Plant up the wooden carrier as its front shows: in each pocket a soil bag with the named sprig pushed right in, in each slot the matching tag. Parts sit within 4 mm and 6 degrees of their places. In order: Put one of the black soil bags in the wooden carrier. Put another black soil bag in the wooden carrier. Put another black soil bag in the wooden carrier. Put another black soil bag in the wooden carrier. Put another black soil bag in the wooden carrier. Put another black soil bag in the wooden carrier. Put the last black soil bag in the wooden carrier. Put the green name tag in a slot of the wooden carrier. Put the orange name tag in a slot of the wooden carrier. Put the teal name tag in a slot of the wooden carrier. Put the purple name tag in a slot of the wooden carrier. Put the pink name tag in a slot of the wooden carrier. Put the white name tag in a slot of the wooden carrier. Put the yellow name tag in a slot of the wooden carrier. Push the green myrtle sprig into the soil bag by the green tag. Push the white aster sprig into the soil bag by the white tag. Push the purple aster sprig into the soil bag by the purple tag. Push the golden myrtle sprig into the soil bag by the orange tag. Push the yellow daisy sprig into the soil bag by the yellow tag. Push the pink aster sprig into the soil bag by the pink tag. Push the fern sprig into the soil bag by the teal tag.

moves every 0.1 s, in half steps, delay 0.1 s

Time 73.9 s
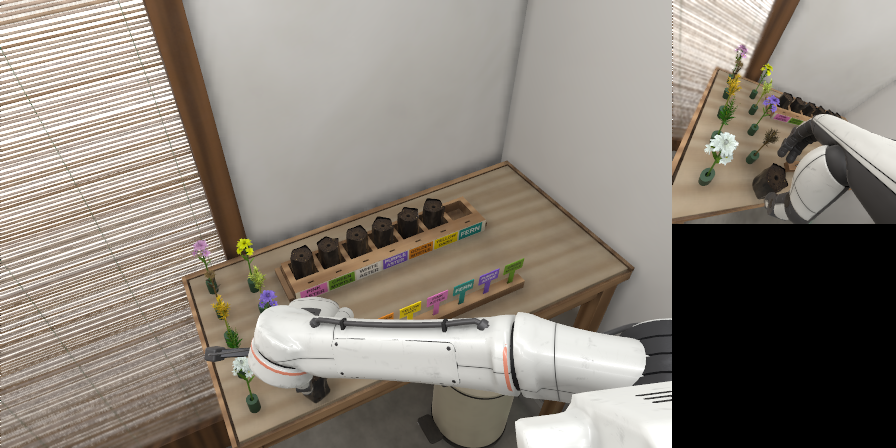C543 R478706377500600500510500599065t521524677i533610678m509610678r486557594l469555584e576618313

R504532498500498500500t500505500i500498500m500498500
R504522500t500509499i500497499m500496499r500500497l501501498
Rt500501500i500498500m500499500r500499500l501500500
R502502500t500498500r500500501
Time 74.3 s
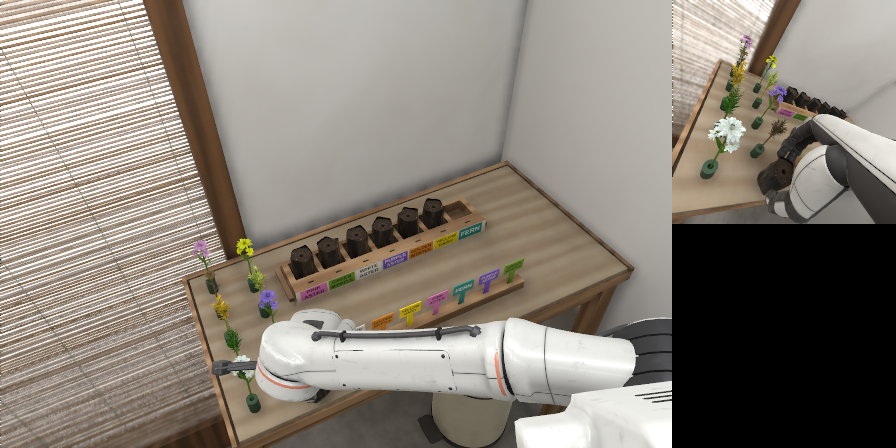C543 R479713377500600500510500600057t522529677i533607678m509607678r486557593l470556584e575618314

R502498500
Rt500504500i500495500m500495500
hold
Ri500495500m500495500
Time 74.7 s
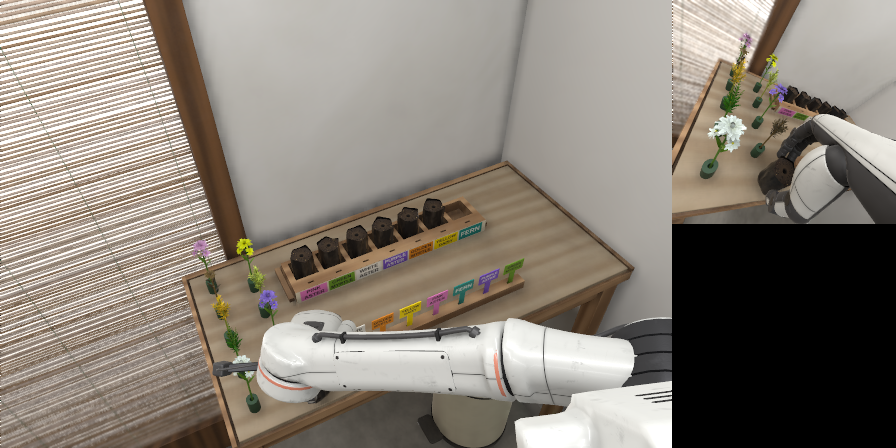C543 R479714377500600500510500600055t522528677i533604678m509605678r486557594l470555584e575618314

Rt500504500i500495500m500495500
Rt500504500i500495500m500495500
Rt500499500i500499500m500495500
Rm500495500
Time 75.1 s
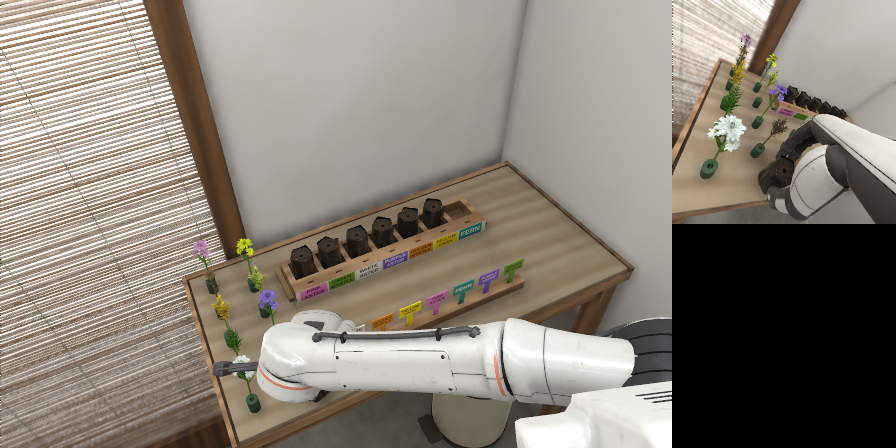C543 R479714377500600500510500600044t522533677i533598678m509598678r486557594l470555584e575618314

Rt500504499i500497499m500499499
Rt500510499i500495499m500499499r500500497l500501498
Rt500513498i500495499m500498499r500500496l501500496
Ri500495499m500496499r500500496l501501496
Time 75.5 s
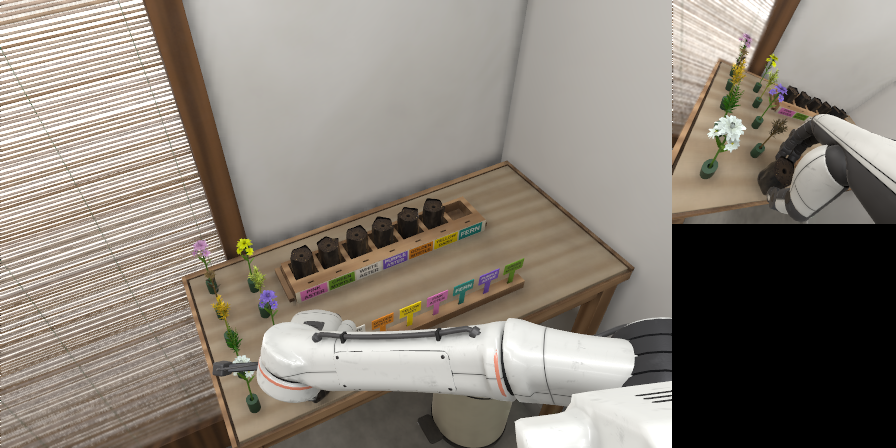C543 R479714377500600500510500600043t521533677i534597678m509596678r486557593l470556584e575618314

Rt501511498i499494499m500495498r500500496l501501496
Rr500500496l501501496
Rr500501496l500501497
Rr499501496l500500497
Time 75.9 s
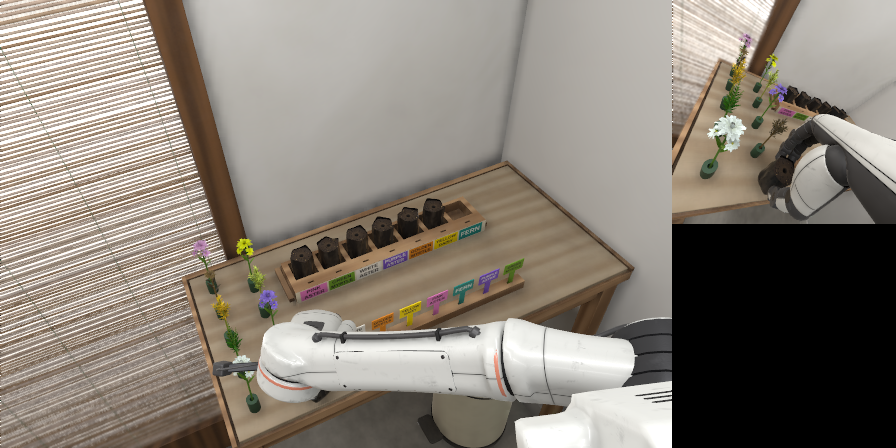C543 R479714377500600500510500600042t521534677i534597678m509596678r486557587l471557578e575618314

R502486500r499501496l500501497
R502462500
R502432502t502511498r500501497l500501498
R505412507
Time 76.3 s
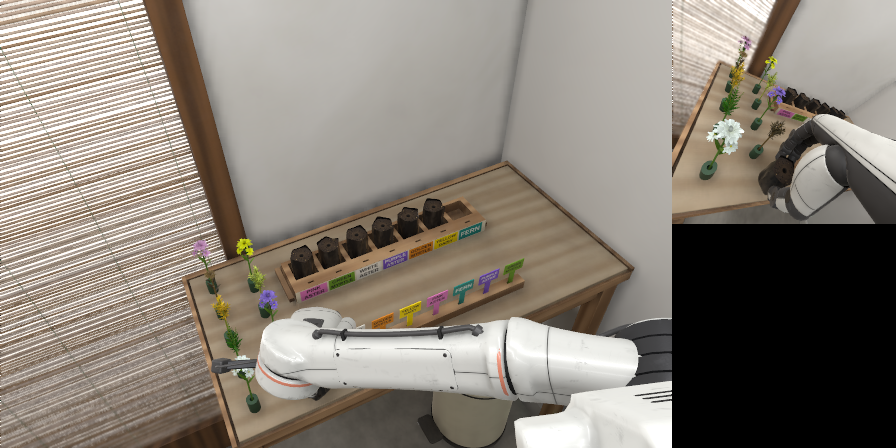C543 R479710377500600500510500600042t521534677i534597678m509596678r486558582l470558574e576618313

R514406518500498500500r500502498l500501498
R525406531498494500500
R539426551498492500500
R552460570500490500500i499493499m500496499r499502499
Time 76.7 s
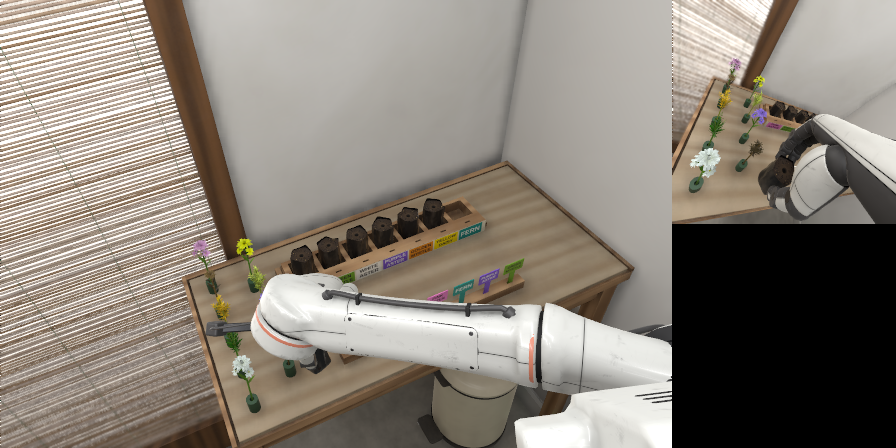C543 R482691381500600500508500600042t522534677i534597678m509596678r486560580l469559572e581618312

R561488583500490500500
R565498586502490500500
R566500588502490500500
R566498588502490500500
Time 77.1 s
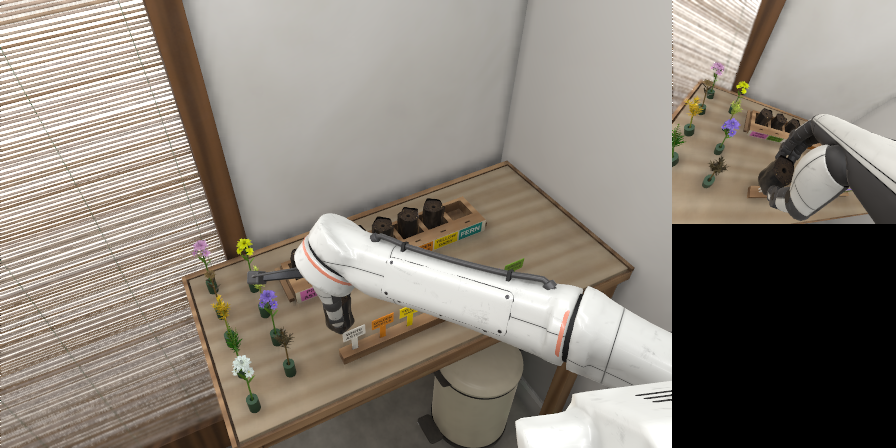C543 R494686398500600499500501600042t522534677i533597678m509596678r485561579l469559572e586618308

R565500586502488500500
R566500588504488500500
R565500586504488500500
R564500588504488500500
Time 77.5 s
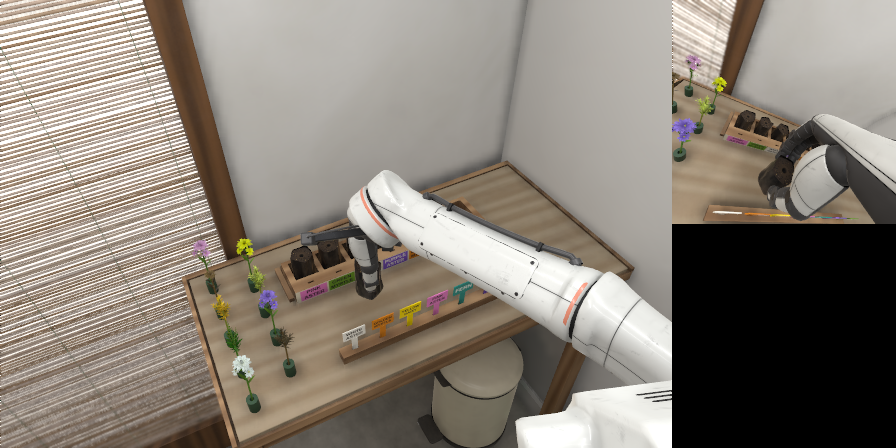C543 R508685416500600499491502600042t522534677i533597678m509596678r485561579l469559572e584618307

R564500588504488500500
R565500586502490500500
R565500586502490500500
R564500588502488500500
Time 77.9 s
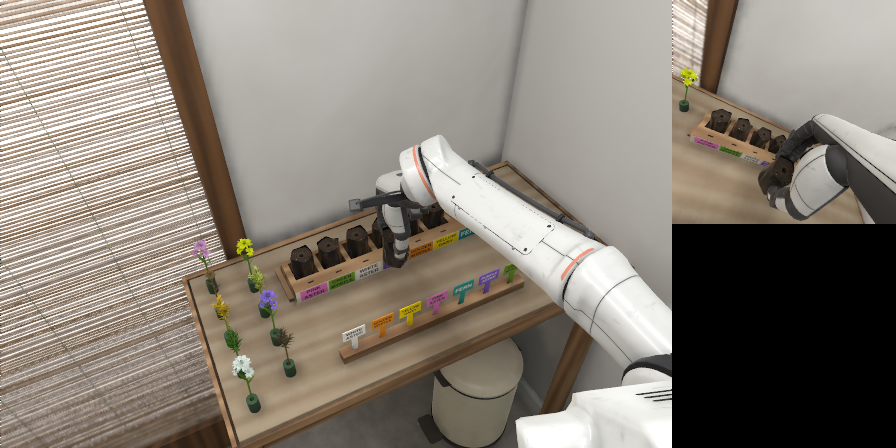C543 R522685435500600499481501598042t522534677i533597678m509596678r485561579l469559572e580618312

R564500590504488500500
R564500588504488500500
R565500586502490500500
R565500586502490500500
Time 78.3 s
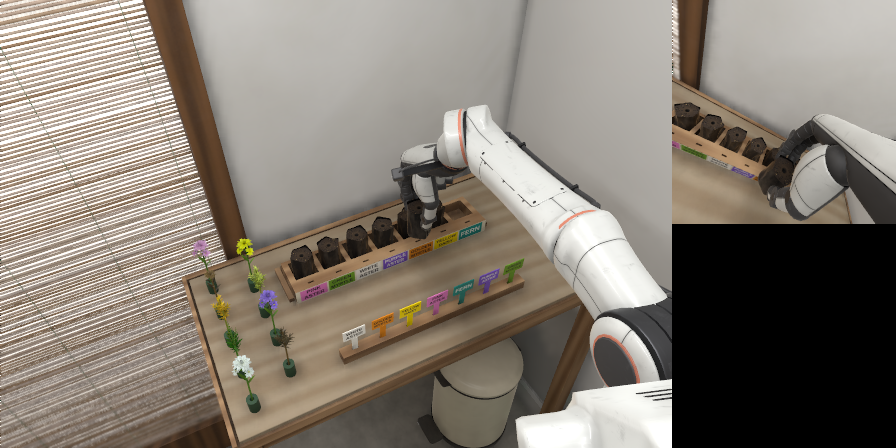C543 R536685454500600499472501596042t522534677i533597678m509596678r485561579l469559572e576619324

R565500586502490500500
R565500586502490500500
R561508583502492502500
R559520581502492502500
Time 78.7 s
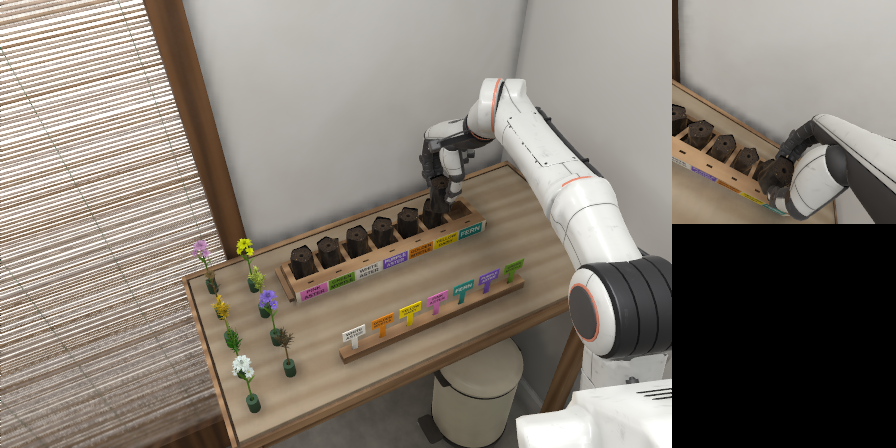C543 R550686473500600499464501593042t522534677i533597678m509596678r485561579l469559572e577623342

R549538564504494500500
R532558540504496500500
R514564518502498500500
R504554504
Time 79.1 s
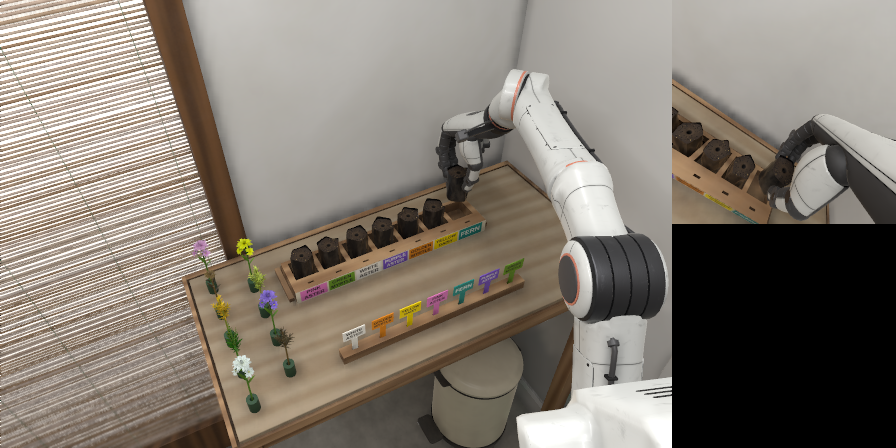C543 R560694487500600499459500591042t522534677i533597678m509596678r485561579l469559572e579630356

R500530498
R498512496
hold
hold
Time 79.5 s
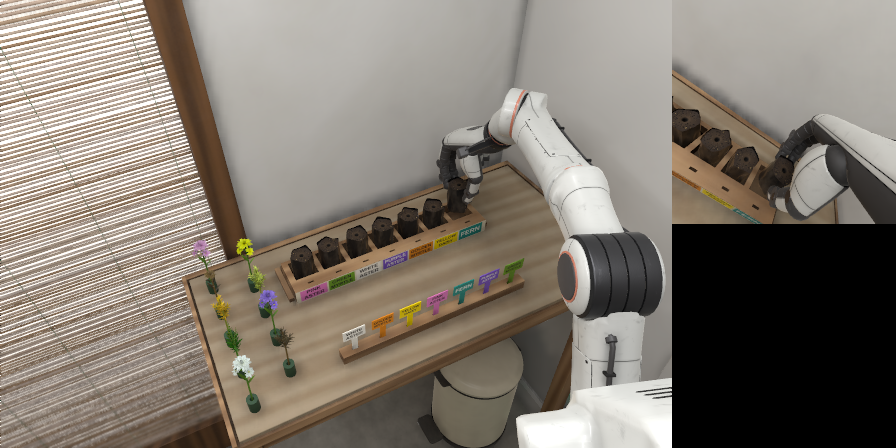C543 R561702488500600500459500591042t522534677i533597678m509596678r485561579l469559572e580630357

hold
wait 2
R498496496
hold
hold
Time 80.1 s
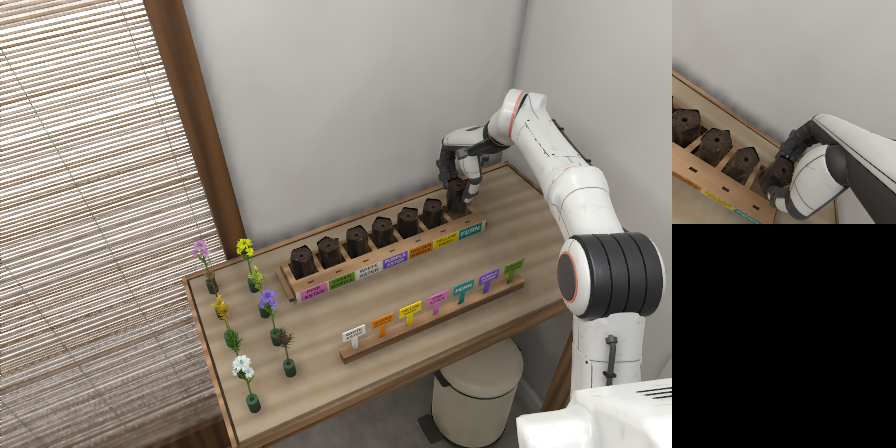C543 R561702488500600500459500591042t522534677i533597678m509596678r485561579l469559572e580630357

hold
R502502498
R504508498
R504522498
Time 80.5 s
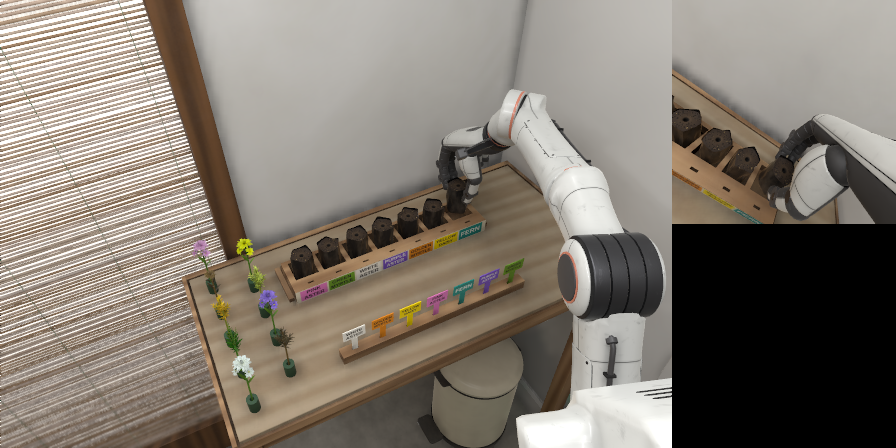C543 R561703488500600500459500591042t522534677i533597678m509596678r485561579l469559572e579630357

R502532498
R500534498
R500528496
R500518498
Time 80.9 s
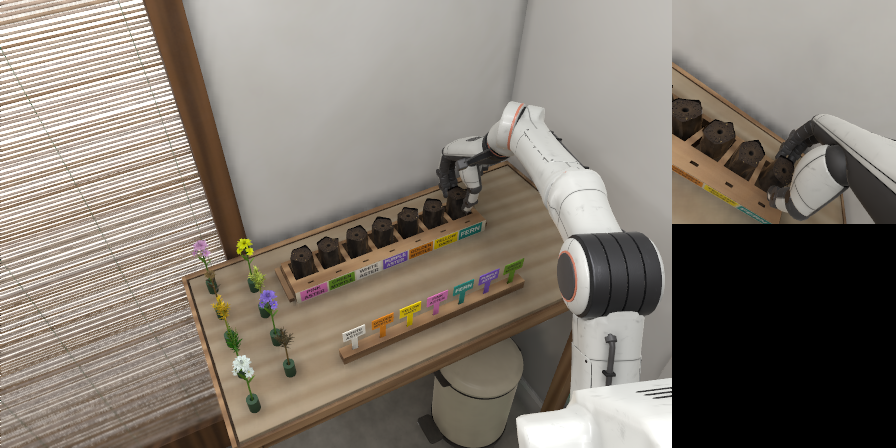C543 R561709488500600500459500591042t522534677i533597678m509596678r485561579l469559572e580630357

R500510498
hold
hold
hold
